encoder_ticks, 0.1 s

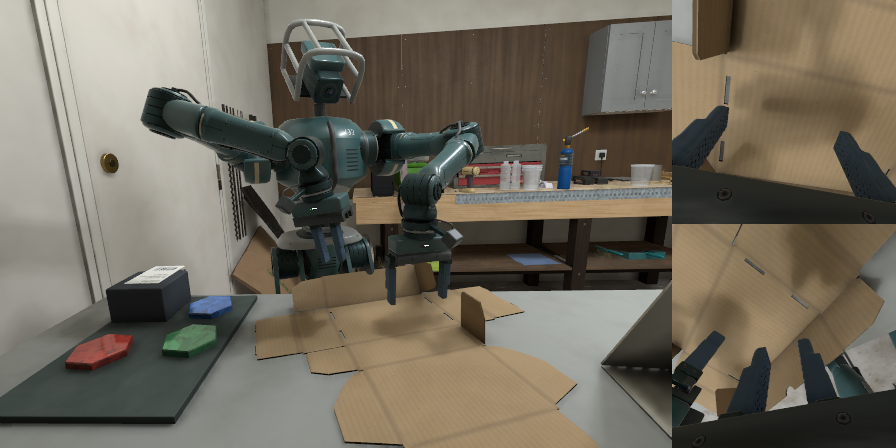R joints 109 35 -117 104 -73 61 -75, 453 -106 136, 2 20 -98, -69 -70 -16, 28. L joints 92 13 -110 71 -81 71 -128, 528 44 55, 0 -3 -100, -8 -100 3, 100. Torso joints 427. Base. Camera 1067 -289 331, -93 29 -20, 31 95 -4
3291,2448,718,3228,1217,2743,1193,28,3089,2192,798,2860,1123,2853,597,100,427,0,0,2048

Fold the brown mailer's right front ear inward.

3338,2550,686,3370,1179,2695,1487,20,3055,2185,775,2873,1092,2824,628,100,427,0,0,2048
